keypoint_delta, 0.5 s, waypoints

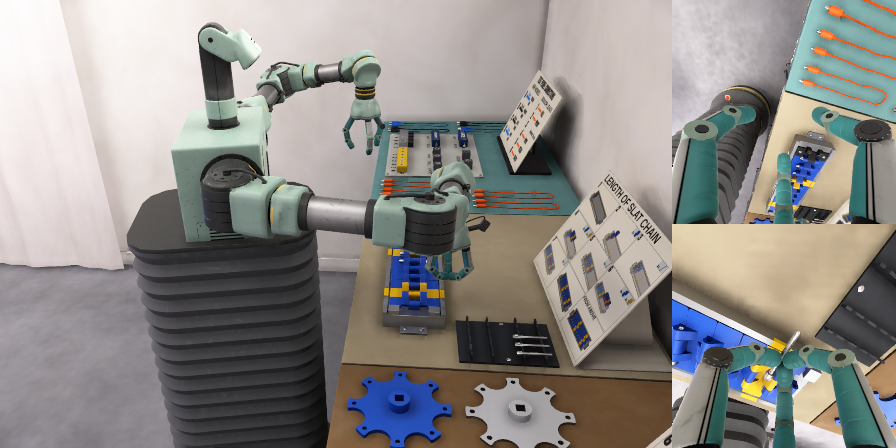R 231 728 1133, 1 100 0, -13 0 -99, 2, tips 0 -12 133, 6 4 133, -7 5 133. L 68 593 1681, 0 100 0, 77 0 63, 72, tips 0 44 146, 38 -22 147, -38 -22 146. Base. Camera 807, -2 45 89, 100 4 0

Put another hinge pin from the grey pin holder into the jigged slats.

R374513600497499495498499504t500503498i495496496m504497497 L500500500503500503496500498t500500500i500500500m501500500 B500500500
